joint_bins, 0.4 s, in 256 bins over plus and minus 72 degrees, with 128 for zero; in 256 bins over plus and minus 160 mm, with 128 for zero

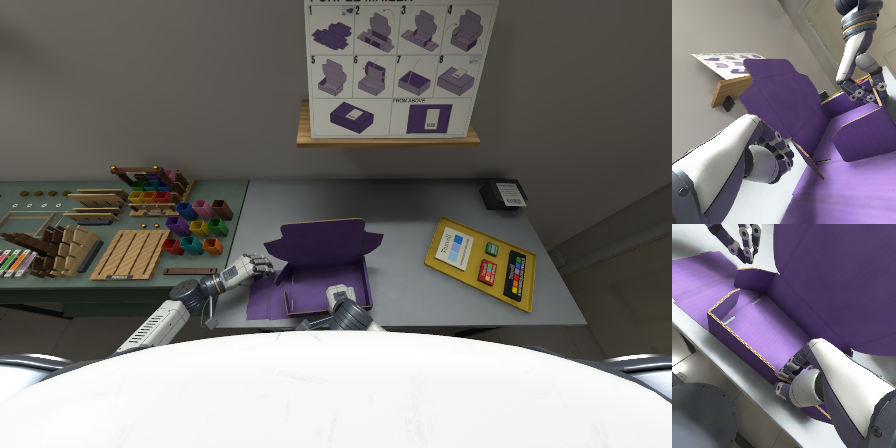R joints -13 13 -52 117 -20 -77 41, 265 -1 839, -16 -3 -99, 96 21 -16, 0, tips 16 39 124, 20 52 126, 5 51 123, -12 48 122, -28 49 109. L joints -18 38 -12 88 136 -50 -113, 379 210 862, 33 -61 -72, -43 58 -69, 0, tips 14 -41 123, 21 -51 125, 4 -49 125, -13 -51 121, -28 -53 109. Torso joints 850. Base. Head 0 57. Camera 119 0 1548, 54 0 -84, 0 -100 0

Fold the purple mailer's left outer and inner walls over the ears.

128 128 128 128 128 128 128 1 128 128 128 128 128 128 128 128 128 128 128 128 128 128 128 114 119 127 147 119 160 132 0 128 128 128 128 128 128 128 128 128 128 128 128 128 128 128 128 128 128 128 128 128
